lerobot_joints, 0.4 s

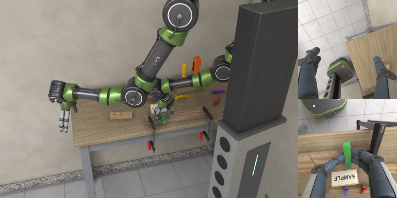R joints -51 20 53 -24 -102 -23, 412 96 48, 19 3 -98, 19 98 7, 11, tips 0 -14 145, 12 15 146, -12 15 146. L joints 53 21 71 44 -88 88, 470 591 164, 10 2 -99, 79 -61 7, 126, tips 0 75 145, 12 -74 147, -12 -74 147. Torso joints 824. Base. Camera -779 784 1038, 75 -38 -53, -46 -89 -1
{"right_j1.pos": -51.4, "right_j2.pos": 20.4, "right_j3.pos": 53.0, "right_j4.pos": -23.9, "right_j5.pos": -102.0, "right_j6.pos": -22.6, "right_grip.pos": 9, "right_thumb_x.pos": 0.0, "right_thumb_y.pos": -13.7, "right_thumb_z.pos": 144.9, "right_index_x.pos": 11.5, "right_index_y.pos": 14.8, "right_index_z.pos": 145.9, "right_middle_x.pos": -11.5, "right_middle_y.pos": 14.7, "right_middle_z.pos": 145.8, "left_j1.pos": 52.8, "left_j2.pos": 20.7, "left_j3.pos": 71.4, "left_j4.pos": 44.1, "left_j5.pos": -88.2, "left_j6.pos": 88.3, "left_grip.pos": 100, "left_thumb_x.pos": 0.0, "left_thumb_y.pos": 75.2, "left_thumb_z.pos": 145.4, "left_index_x.pos": 11.5, "left_index_y.pos": -74.1, "left_index_z.pos": 146.5, "left_middle_x.pos": -11.5, "left_middle_y.pos": -74.1, "left_middle_z.pos": 146.5, "t1.pos": 823.6, "forward.pos": 0.0, "left.pos": 0.0, "turn_left.pos": 0.0}

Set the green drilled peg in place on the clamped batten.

{"right_j1.pos": -51.3, "right_j2.pos": 20.9, "right_j3.pos": 51.1, "right_j4.pos": -23.8, "right_j5.pos": -100.7, "right_j6.pos": -22.2, "right_grip.pos": 0, "right_thumb_x.pos": 0.0, "right_thumb_y.pos": -6.2, "right_thumb_z.pos": 142.6, "right_index_x.pos": 11.5, "right_index_y.pos": 6.3, "right_index_z.pos": 143.0, "right_middle_x.pos": -11.5, "right_middle_y.pos": 6.7, "right_middle_z.pos": 143.0, "left_j1.pos": 52.8, "left_j2.pos": 20.6, "left_j3.pos": 71.6, "left_j4.pos": 44.1, "left_j5.pos": -88.2, "left_j6.pos": 88.3, "left_grip.pos": 100, "left_thumb_x.pos": 0.0, "left_thumb_y.pos": 75.2, "left_thumb_z.pos": 145.4, "left_index_x.pos": 11.5, "left_index_y.pos": -74.1, "left_index_z.pos": 146.5, "left_middle_x.pos": -11.5, "left_middle_y.pos": -74.1, "left_middle_z.pos": 146.5, "t1.pos": 823.6, "forward.pos": 0.2, "left.pos": 0.1, "turn_left.pos": 0.0}
